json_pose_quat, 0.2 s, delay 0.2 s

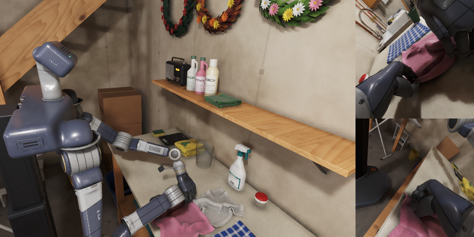R 354 -184 19, 0 2 -100, -7 100 2, 0, tips 17 45 121, 23 59 125, 4 58 125, -12 54 121, -28 56 109. L 521 -158 20, 0 -3 -100, -5 100 -3, 0, tips 17 -45 121, 21 -61 125, 4 -59 125, -12 -55 122, -28 -57 109. Base. Camera 59 -837 794, 48 80 -37, 86 -50 3
{"right": {"position": [0.354, -0.184, 0.019], "rotation": [0.001, -0.037, 0.999, 0.008], "gripper": 0.000, "thumb": [0.017, 0.045, 0.121], "index": [0.023, 0.059, 0.125], "middle": [0.004, 0.058, 0.125], "ring": [-0.012, 0.054, 0.121], "little": [-0.028, 0.056, 0.109]}, "left": {"position": [0.521, -0.158, 0.020], "rotation": [0.001, -0.023, 1.000, -0.014], "gripper": 0.000, "thumb": [0.017, -0.045, 0.121], "index": [0.021, -0.061, 0.125], "middle": [0.004, -0.059, 0.125], "ring": [-0.012, -0.055, 0.122], "little": [-0.028, -0.057, 0.109]}, "base": [0.000, 0.000, 0.000]}

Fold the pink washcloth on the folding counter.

{"right": {"position": [0.360, -0.174, 0.068], "rotation": [-0.002, 0.004, 1.000, 0.009], "thumb": [0.019, 0.069, 0.108], "index": [0.020, 0.042, 0.118], "middle": [0.005, 0.049, 0.121]}, "left": {"position": [0.527, -0.156, 0.070], "rotation": [0.000, -0.015, 1.000, -0.007], "thumb": [0.019, -0.069, 0.108], "index": [0.020, -0.043, 0.118], "middle": [0.004, -0.050, 0.121]}}
